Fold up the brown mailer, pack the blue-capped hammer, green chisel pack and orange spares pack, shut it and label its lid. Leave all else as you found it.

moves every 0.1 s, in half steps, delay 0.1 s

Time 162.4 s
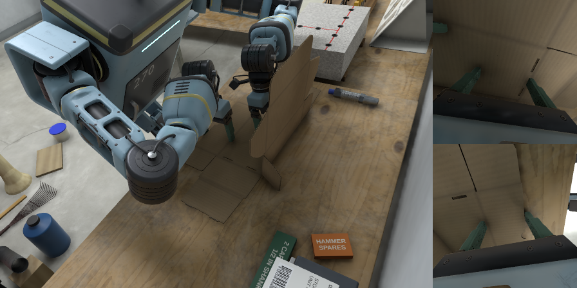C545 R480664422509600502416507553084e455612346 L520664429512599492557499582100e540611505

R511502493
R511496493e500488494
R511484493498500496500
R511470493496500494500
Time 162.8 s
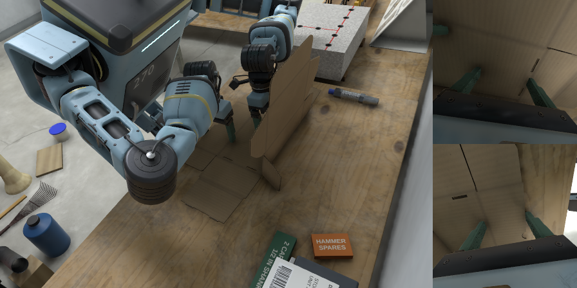C545 R480663422509600502415506553085e455610346 L520664429512599492556499583100e540611505

R517460489495500492500
R521452486493500491500
R527450482493500489500
R534452479493502487500
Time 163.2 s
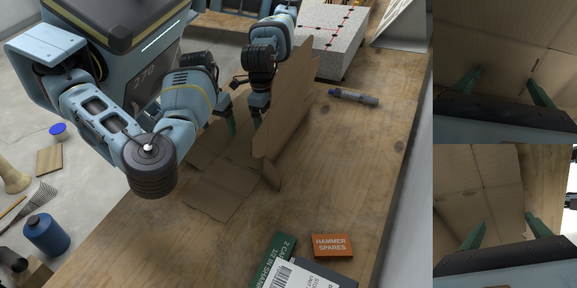C545 R482655420513599499416512552085e457604346 L520664429512599492556499583100e540611505

R538462473497506490500
R538474471501508492500
R536496471506506498500
R532518474510504505500
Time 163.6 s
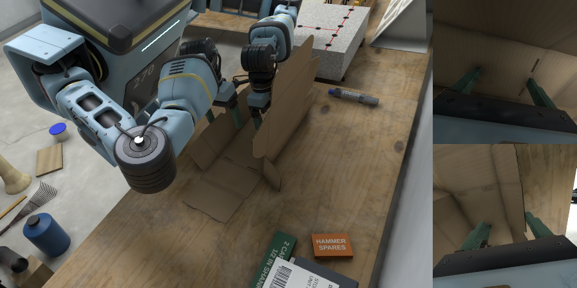C545 R488647416518598498418516555085e454601343 L520664429513599492556499583100e540611505

R528538478511504511500
R528552480511502513500
R521556486511500515500
R515554489511500515500
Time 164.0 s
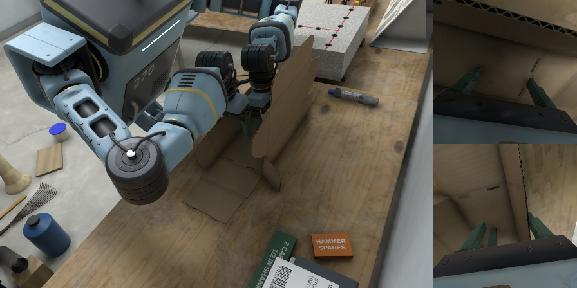C545 R493656412508599507418503557084e451607341 L520664429512599492556499583100e540611505

R511546491507500511500
R509534493504500504500e494510498
R506528494
R504526496
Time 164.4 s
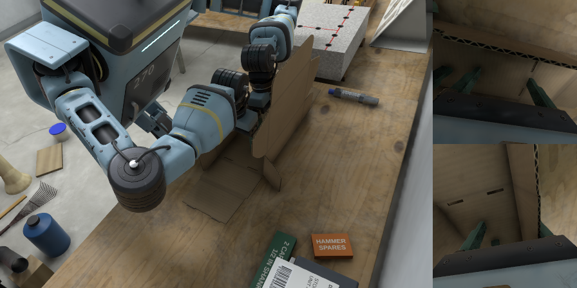C545 R495664411502599511418495557083e450610341 L520664429512599492556499583100e540611505

R504526496
hold
hold
L498486506
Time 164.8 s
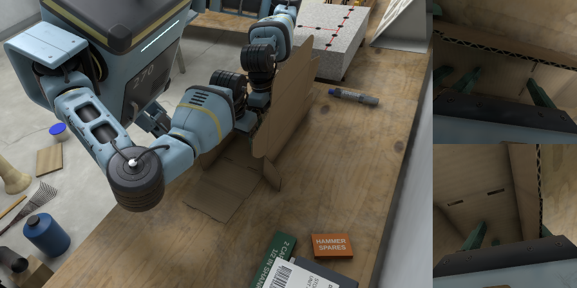C545 R495664411504599510418498557082e450610341 L520664429513599492556499583100e540611505

L501446512500504506488
L520426532493502511500e512462551
R500524498 L531436559493500517479e511466589
L538450575492500519500e503474609
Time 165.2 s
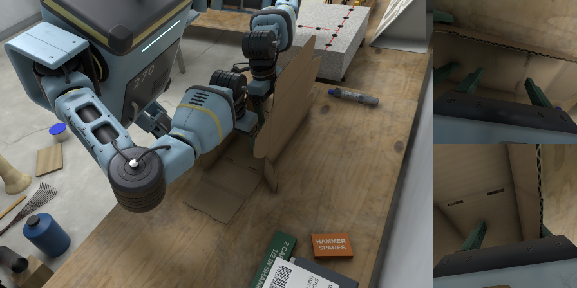C545 R495664411505599509418499557083e450610341 L521653435507599490557505582081e542605516

L534460581492500521495
L521470588496502524500
L505480595500502524500
L490488598504504522500
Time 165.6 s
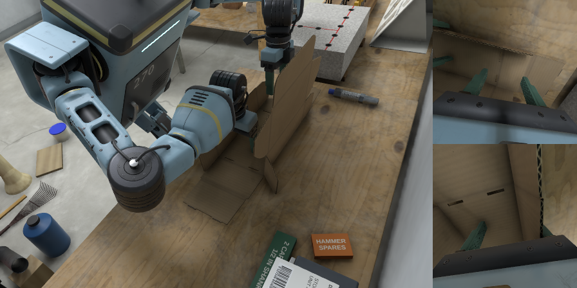C545 R495664411505599509418499557083e450610341 L526644454490598485556518581072e539602540

L478498597506504523500
L471510584508504521500
L467528566507504517500
L466550521503502510500
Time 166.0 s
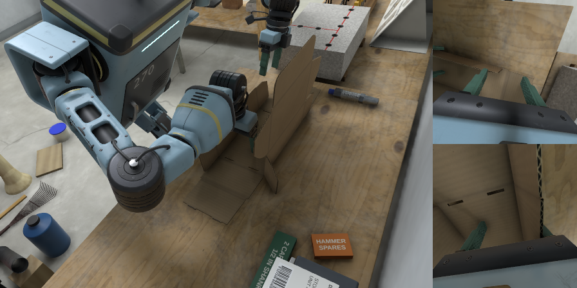C545 R495664411505599509418499557083e450610341 L521644473475596489554524580072e531602557

L477564480e503526484
L523546464498498496500e512514473
L569516459495496490500
L575498440491496485500
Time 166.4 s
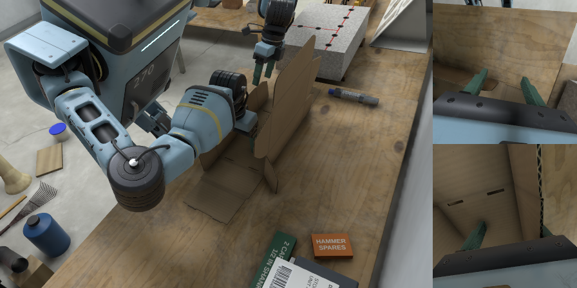C545 R495664411505599509418499557083e450610341 L521654470475596488554524581072e533605553

L551496416489496485500
L510498404493496489500
L473500410498498498500
L439502435504502506500
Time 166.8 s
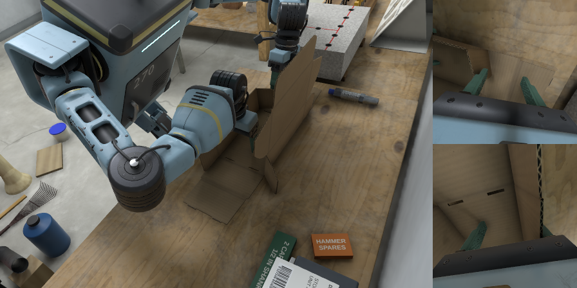C545 R495664411505599509418499557083e450610341 L528654453483597482554524580072e538608536

L423504460507504511500
L445504482505502508500e505504466
L486502497500500504500
L541498517492494495500
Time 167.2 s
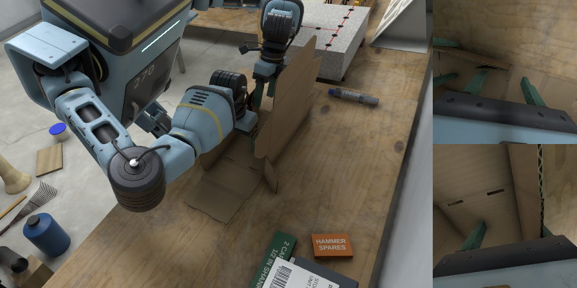C545 R495664411505599509418499557083e450610341 L515654446478597486554524580072e540609529

L582494535489484489500
L592494551490470499500
L588496555493458511500
L583500547495450518500
